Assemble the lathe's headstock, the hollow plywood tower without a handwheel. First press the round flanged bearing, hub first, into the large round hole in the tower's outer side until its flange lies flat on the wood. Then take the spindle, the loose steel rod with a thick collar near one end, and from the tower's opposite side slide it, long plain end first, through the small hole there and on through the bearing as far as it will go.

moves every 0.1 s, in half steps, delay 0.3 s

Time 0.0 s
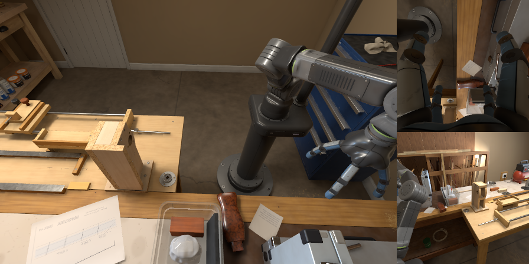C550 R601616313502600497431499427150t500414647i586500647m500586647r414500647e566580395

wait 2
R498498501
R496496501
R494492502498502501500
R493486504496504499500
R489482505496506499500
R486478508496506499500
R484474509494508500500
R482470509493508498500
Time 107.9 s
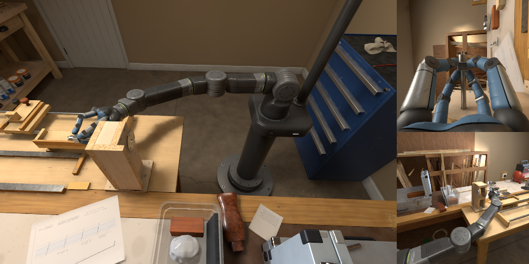C550 R407624348446490416561564454022t500478645i521501646m501515645r486500645e524635439

R503500503500504500500
R503500503500504500500
R501500504500504500500
R501500502500504500500
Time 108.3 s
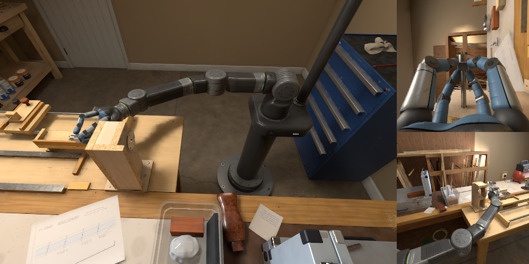C550 R408624348445490417560564453021t500478645i521501646m501515645r486500645e524636442

R501498502500504500500
R501498502500504500500
R501500504499504498500
R501500504499504498500
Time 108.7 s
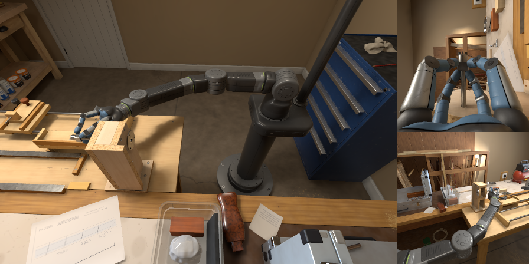C550 R408624349444490418559565452021t500478645i521501646m501515645r486500645e524636444

hold
hold
R501498498500498500500
hold
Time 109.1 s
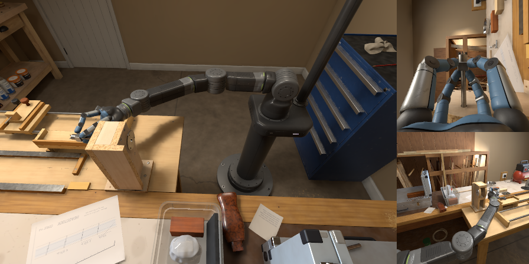C550 R408624349442490419558564451021t500478645i521501646m501515645r486500645e524636445

hold
R501500498500498500500
hold
hold
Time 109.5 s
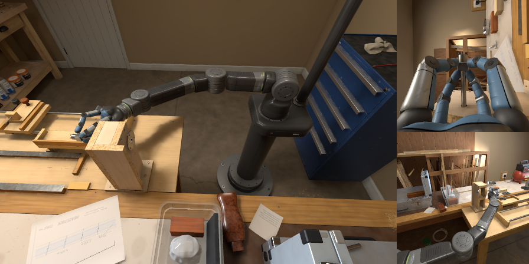C550 R408624349442491419558564450021t500478645i521501646m501515645r486500645e524636446

hold
hold
R503498497500498500500
R505498496500496500500
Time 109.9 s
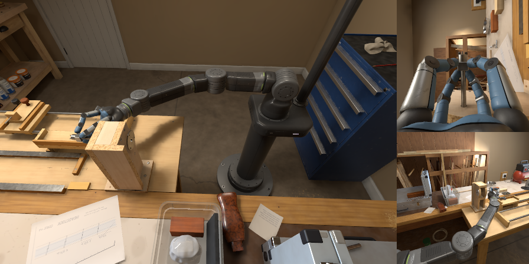C550 R408624349442491419559564451021t500478645i521501646m501515645r486500645e524636445

R507498496
R511500495
hold
R513500494
R512498492500496500500
hold
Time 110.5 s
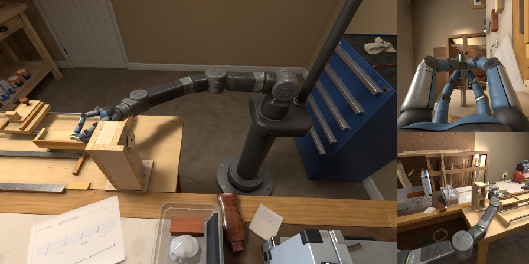C550 R408624349443491418559564451021t500478645i521501646m501515645r486499645e524636445

hold
hold
R503498495
R496498495500494500500
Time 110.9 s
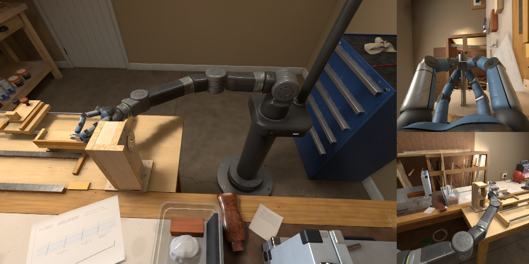C550 R408624349443491418559564451021t500477645i521500646m501514645r486499645e524636445

R494498493500492500500r514506492
R496498493500490500500
R499498496500492500500
R501498498
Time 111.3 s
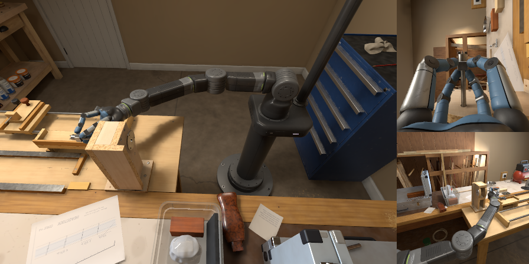C550 R408624348444491418560564452021t500477645i521501646m501515645r486499645e524636444

R504500499
R504500501
R503500503500502500500
R503500503500504500500
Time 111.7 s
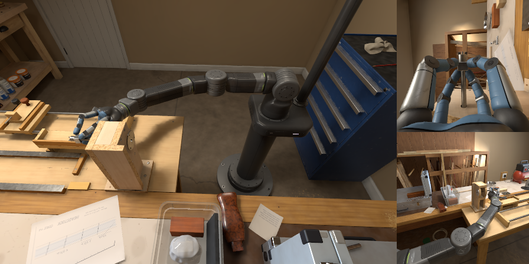C550 R408624348448491415562565455022t500478645i521501645m501515645r486500645e524635440

R501500504
R501500504500504500500
R501498504500504500500
R501498504500504500500
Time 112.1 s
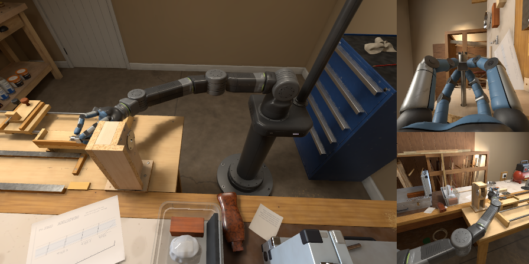C550 R409624348447491416561565455022t500478645i521501645m501515645r486500645e524635441

R501498502500504500500
R501500502500504500500
R501500502499504498500
R501500504499506498500
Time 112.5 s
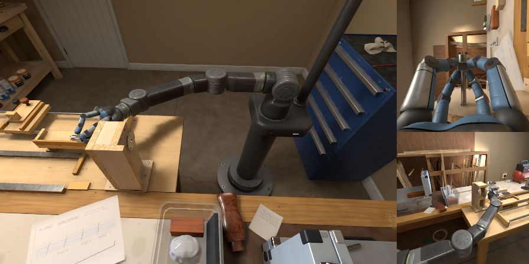C550 R409624348445491417560565453022t500478645i521501645m501515645r486500645e524636444

hold
R501498504500504500500
R501500502
R502500499500498500500i484491491m490484490r517505490
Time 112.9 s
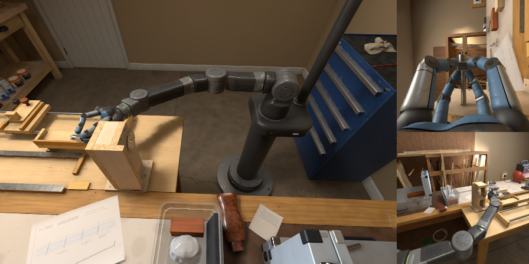C550 R409624349444491418560564452021t500478645i521501645m501515645r486500645e524636445

R501500498
hold
hold
Ri485492492m490483490r519505489
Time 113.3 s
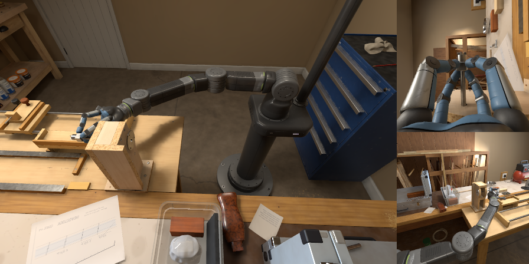C550 R409624349443491419559564451018t500481644i519499645m500515645r484500646e524635446

hold
hold
hold
Rt500514493i485493492
hold
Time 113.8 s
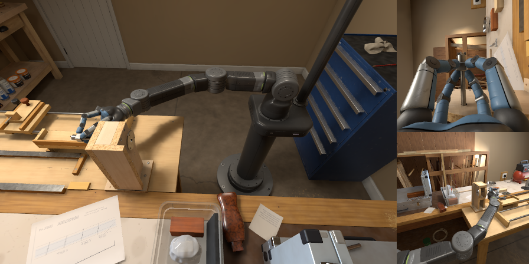C550 R409624349443491418560564452018t500481644i519498645m500515645r484500646e524635446

R502500499
R504500501i486494492
R506502500501498502500
R508502500
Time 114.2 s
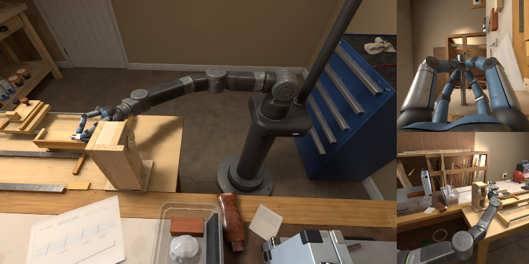C550 R409624349443491418560564452018t500481644i519499645m500515645r484500646e524635446

hold
R506500500i486495493
hold
hold
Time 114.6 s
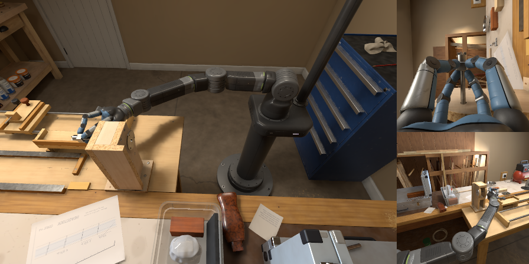C550 R410624349444491418560564452018t500481644i518499644m500515645r484499646e524636446

hold
Rt500513493i487495493m491483490r520505488
hold
hold
Rt500507497i493498497m497490495r511503494
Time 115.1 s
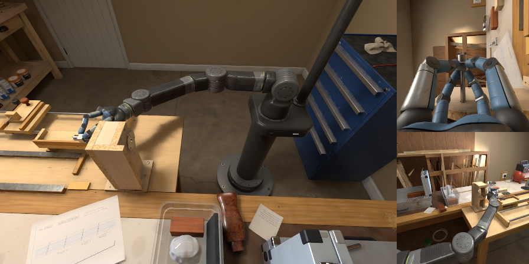C550 R411624349444491418560565452018t500481644i518499645m500515645r484499646e524636447

Rt500501500i499500500m499499500r501500500
Rt500499500i501500500m500501500r499500500
Rt500498500i502499500m500502500r499500500
Rt500497500m499502500r498500500
Rt500497500i503499500m499503500r498500500
Rt500490501i509500500m498513500r488500500
Rt500488502i512501501m498518500r485500500
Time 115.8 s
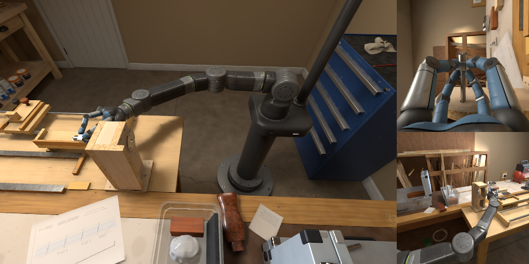C550 R411624349444491418560565452021t500480644i520500645m501517645r483499646e524636447

Rt500491502m498518500
Rm500510500
Ri503500501m500506501r496501500
Rt500499500
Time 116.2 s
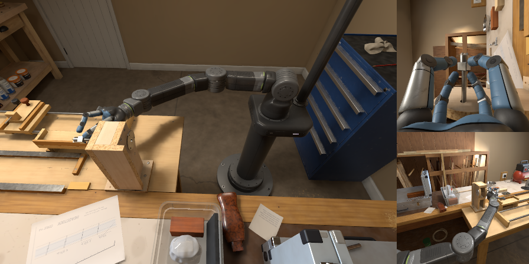C550 R411624349444491418559565452040t500471645i527499645m500527646r474499646e524636447

Rm499504501
Ri501500500m498504501
hold
Rm498503501
R501502496
R499502496m498502500
R490502494502504499500
R478502496504510499500m498501500
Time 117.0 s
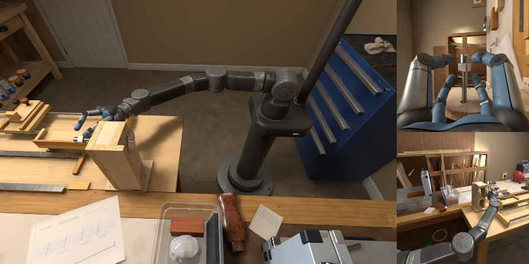C550 R410624349444491418559565452053t500466646i534500646m501536647r466500646e524636447

R465500495508514500500m499500500
R458500497510518499500m500498499
R452500499512522499500m501497499
R451500497512522499500
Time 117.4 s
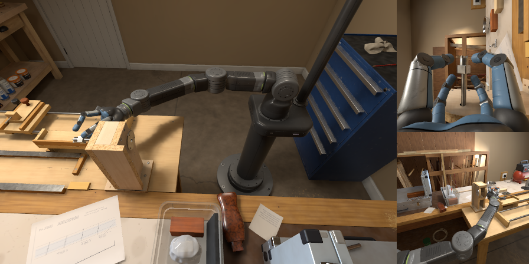C550 R408624348442492419558565452055t500466646i534500646m499537647r466500646e524635446

R451498497513522501500
R458498497511520501500m501499500
R468496498509516502500
R479498500
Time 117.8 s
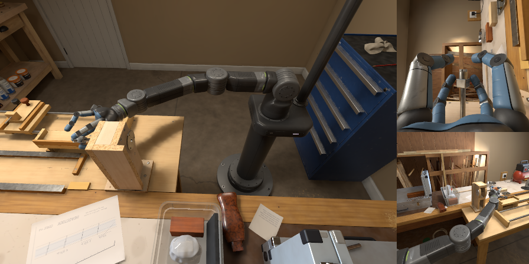C550 R401624348434497425554568450052t500466646i534500646m499535646r466500646e524632438

hold
hold
hold
hold
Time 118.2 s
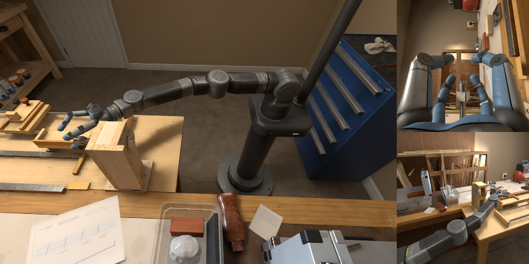C550 R396624348429500430549571449052t500466646i534500646m500534646r466500646e524630429

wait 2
Rt500504500i495500500m500496500r505500500
Rt500510500i490500500m500490500r510500500
Rt500511500i488500500m500489500r512500500
Rt500511500i488500500m500489500r512500500
Rt500511500i488500500m500489500r512500500
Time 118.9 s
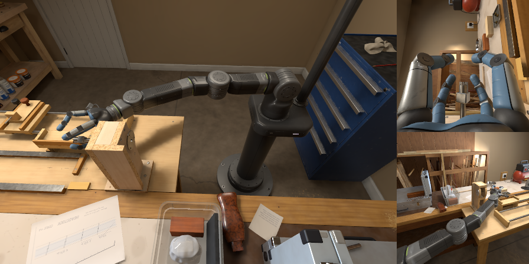C550 R396624348428500430549571449051t500467646i533500646m500533646r467500646e525629428

Rt500501500i497500499m500498499r503500499
Rt500505498i492500497m500492497r508500497
Rt500503500i496500500m500497500r504500500
Ri497500501r503500501
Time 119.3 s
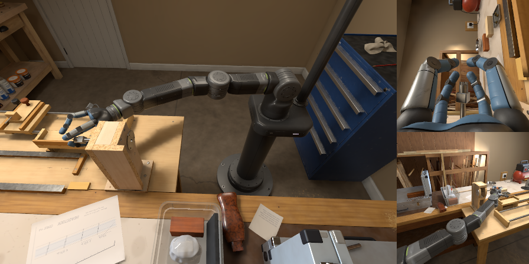C550 R396624348428500430549571449025t500481646i520500647m500521647r480500647e525629428

Rt500502501m500499501
Rt500501500i497500499m500498500r503500499
Rt500506497i490500495m500491496r509500495
Rt500501500i499500500m499500500r501500500
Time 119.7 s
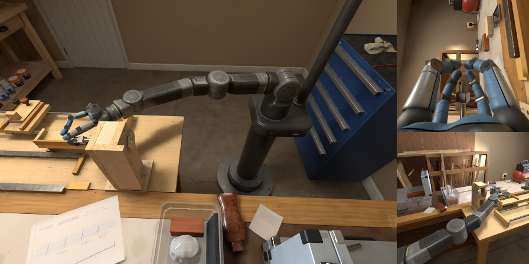C550 R396624348428500430549571449016t500485646i515500646m500516646r485500646e525629428

Rt500503499i496500498m500496498r504500498
Rt500505497i493500496m500493496r507500496
Rt500498501i504500502m500501502r497500502
hold
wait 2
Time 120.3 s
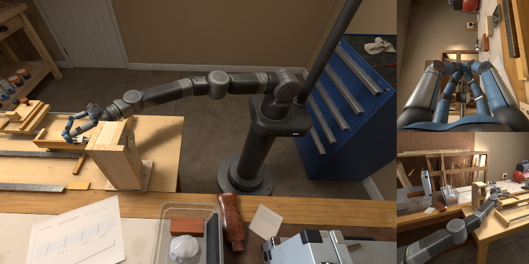C550 R396624348428500430549571449005t500490644i508500644m500510644r492500643e525629428

R500502500i501500500
Rr499500500
hold
R502500501
R504500501500498500500
R509500502500494500500
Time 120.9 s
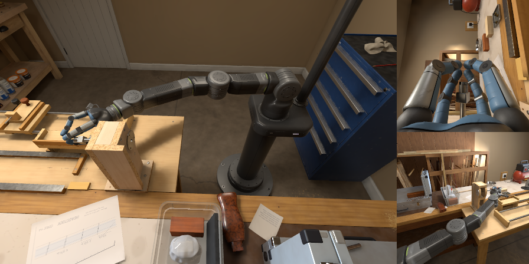C550 R396624348428500430549571449012t500486647i514500647m500514647r486500647e525630428

R515500500500490500500
R521500500500486500500
R529500500500482500500
R533498499500478500500
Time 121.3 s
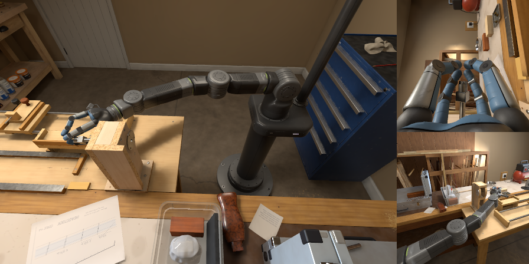C550 R396624348429500430549571450012t500486647i514500646m500514647r486500647e524629429

R537498500500474500500
R539498500500474500500
R537500500500474500500
R537500500500474500500m499500499
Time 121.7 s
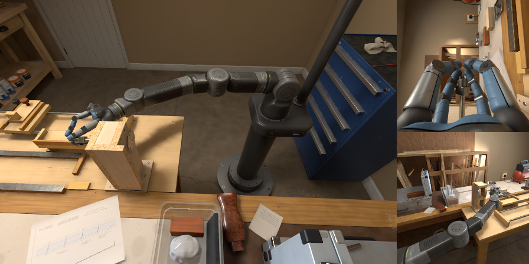C550 R400624348435500424553571454012t500486647i514500646m500514647r486500647e524629434

R537500498500474500500e500508500
R534498501500474500500e499508496
R530498502500478500500
R527500501500480500500
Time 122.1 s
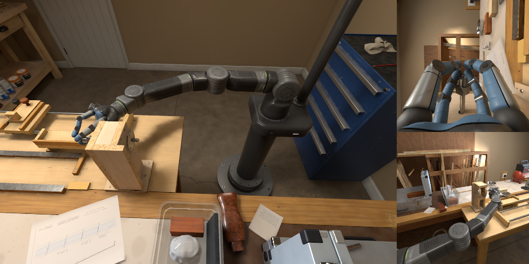C550 R406624347446500416559571462012t500486647i514500646m500514647r486500647e524630437

R523500500500484500500
R518500499500486500500
R516500500500488500500m499500501
R515500500500490500500
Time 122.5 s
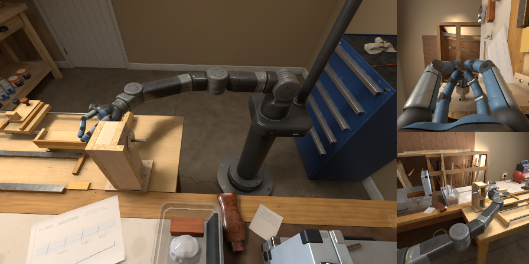C550 R411624347456500410563571469012t500486647i514500646m500514646r486500647e524630437

R512500499500492500500
R508500500500494500500m499500500
hold
R504498499
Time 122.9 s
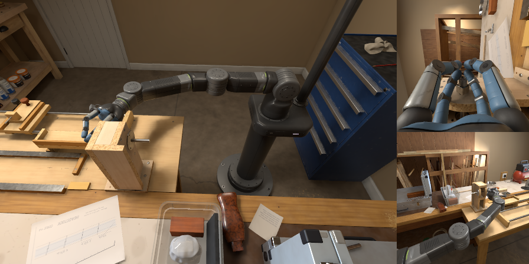C550 R414624347463500407565571473012t500486647i514500647m500514647r486500647e524631435

hold
hold
Rm498501500
hold
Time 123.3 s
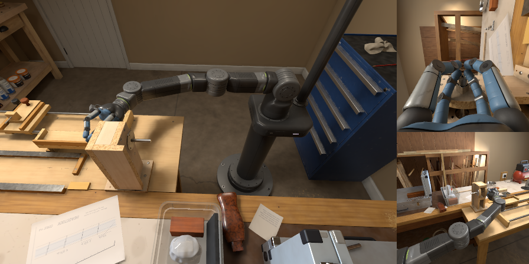C550 R415624347465500406566571475012t500486647i514500646m501514647r486499647e524631434

Rm497501500r500502500
hold
hold
R504500499499498498500
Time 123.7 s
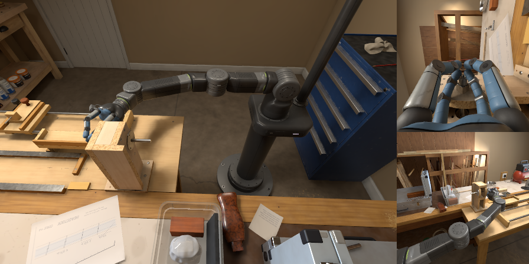C550 R415624347465500406566571475012t500486647i514500646m501513646r486499647e524631434

R504500501499496498500m496502500r500502500
R506500500499494498500
R508500500r500503500
R508500498500496500500
R508500498500496500500m495501501
Rr500504500
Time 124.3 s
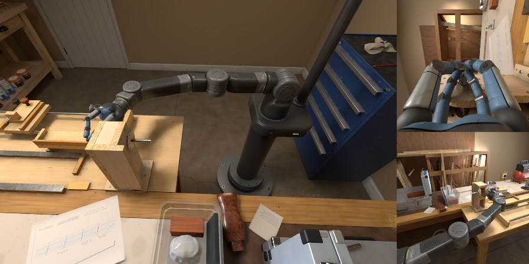C550 R415624348467500406567571476013t500486647i514500646m501514646r486499647e524631432

Rr500505500
hold
Rm494501500
Rr499506500
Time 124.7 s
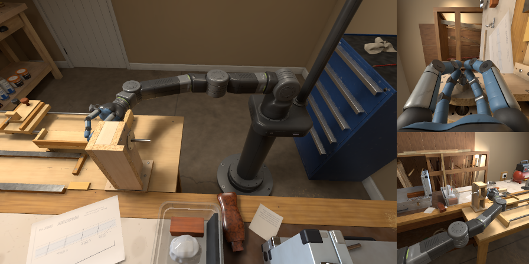C550 R416624348468500405567571477012t500486647i514500647m501514647r486498647e524631432

Rr499507500
Rm493501500
hold
Rr499508500
Rm493501500
R503498497t500497500i503500500m492504500r497508499
R496498501500504500500t500492500i509500500m492511500r490509499
R489498505500510500500t500486500i514500500m492519499r482509499
R487498520500514500500t500483500i517500500m493526499r475508499
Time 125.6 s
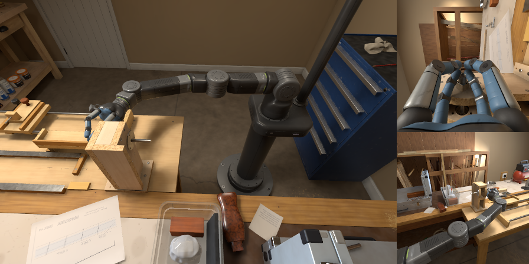C550 R416624348468500405567571477012t500486647i514500646m501514647r486498647e524631432

R489498536500518500500t500483500i517500500m495530498r472505498
R500496560500516500500t500489500m496527498r477503498
R510490580500516500500m498520499r484503499
R521484598499512498500r501495502e520490642
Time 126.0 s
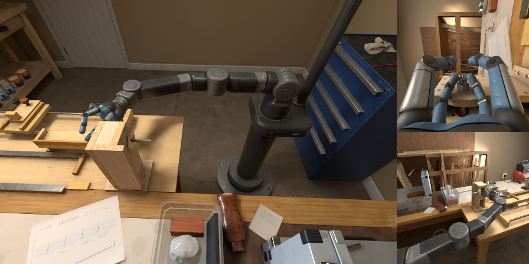C550 R414624351462500407565571473051t500467647i531500646m496534645r464506645e524630438

R527480607499510498500m502500502r509493503e529488635
R530478600500508500500i501500500m505489502r511493502e532488616
R528478586500506500500m505486502e530486593
R520486557e523490560
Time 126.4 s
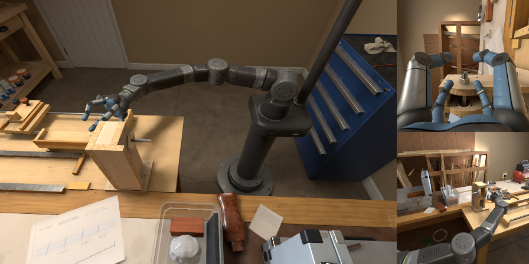C550 R415622361456500410563571469075t500462647i537500646m494553644r452505645e525629453

Re513494532
R505498511m501497500
hold
hold
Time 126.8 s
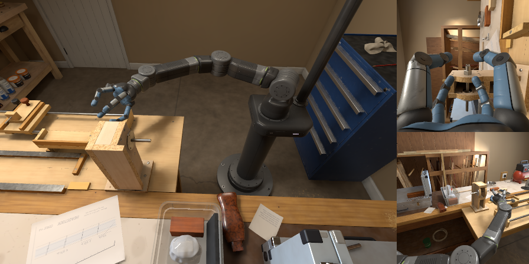C550 R419619374453500412562571467062t500462647i538500646m500540646r461500646e530627469

R500500500
hold
hold
hold
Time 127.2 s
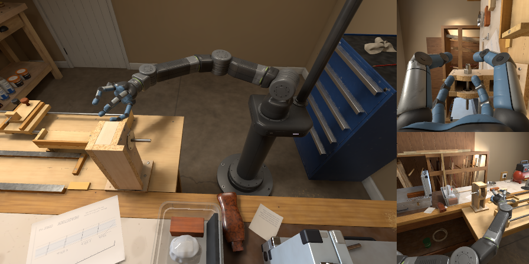C550 R420619375453500412563571467061t500462647i538500646m500538646r461500646e530627471

hold
hold
hold
hold
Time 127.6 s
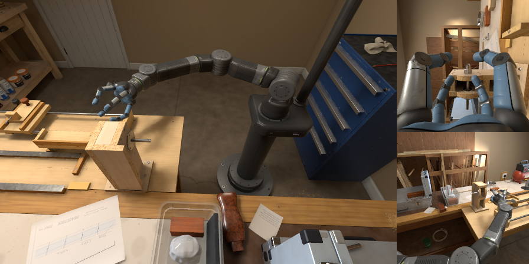C550 R419619375453500412563571467060t500462647i538500646m500538646r461500646e530627471

done
